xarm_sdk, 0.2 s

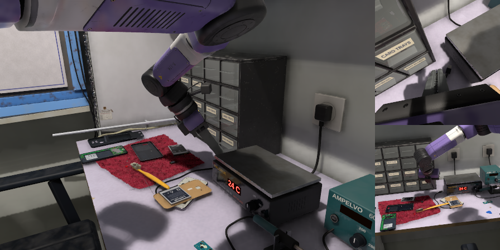R 826 394 50, 54 -19 -82, -33 -95 0, 5. Camera 442 -221 367, 40 86 -31, 90 -44 -3
arm.set_servo_cartesian([826.1, 394.1, 50.1, 179.8, -35.0, -18.9])
arm.set_gripper_position(37)

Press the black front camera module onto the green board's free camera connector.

arm.set_servo_cartesian([826.4, 393.8, 50.2, 179.9, -35.0, -18.9])
arm.set_gripper_position(0)
